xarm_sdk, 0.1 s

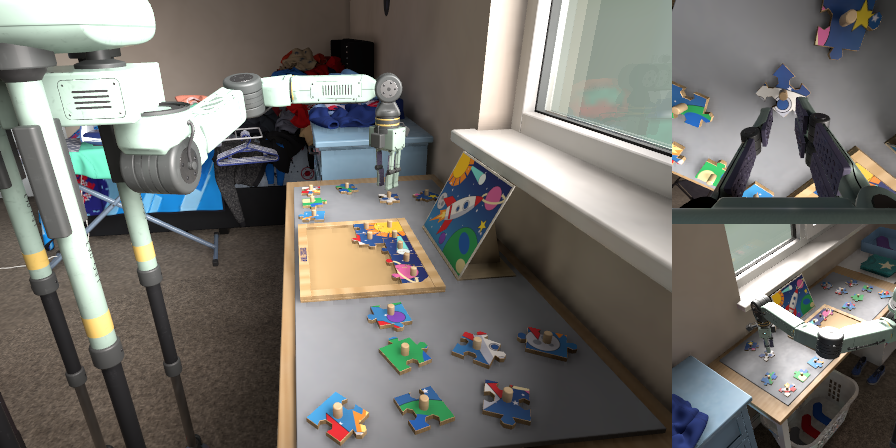R 719 302 70, 0 -1 -100, 62 -78 0, 26. Base. Camera 472 -826 452, 9 91 -41, 99 -11 -3
arm.set_servo_cartesian([718.6, 302.4, 70.0, 179.8, 0.5, 38.4])
arm.set_gripper_position(187)
base.move(0.0, 0.0, 0.0)

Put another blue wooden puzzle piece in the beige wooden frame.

arm.set_servo_cartesian([720.5, 306.0, 69.5, 180.0, -0.1, 38.3])
base.move(0.1, 0.1, 0.0)
